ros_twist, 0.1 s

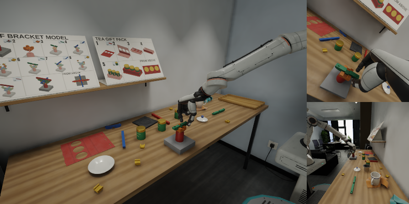R 555 423 145, 3 4 -100, 100 4 3, 14, tips 21 41 177, 22 93 178, 9 60 101, -14 58 90, -31 57 81. Base. Camera 16 998 536, 78 -52 -34, -56 -83 -1

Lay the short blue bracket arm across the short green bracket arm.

twist: {linear: {x: 0.092, y: -0.029, z: 0.152}, angular: {x: -0.19, y: 0.05, z: 0.44}}
gripper: {position: 0.023}
thumb: {thumb_x: 0.000, thumb_y: -0.061, thumb_z: 0.000}
index: {index_x: -0.002, index_y: 0.050, index_z: 0.000}
middle: {middle_x: 0.000, middle_y: 0.000, middle_z: 0.000}
ring: {ring_x: 0.000, ring_y: 0.000, ring_z: 0.000}
little: {little_x: 0.000, little_y: 0.000, little_z: 0.000}
cmd_vel: {linear: {x: 0.000, y: 0.000}, angular: {z: 0.00}}
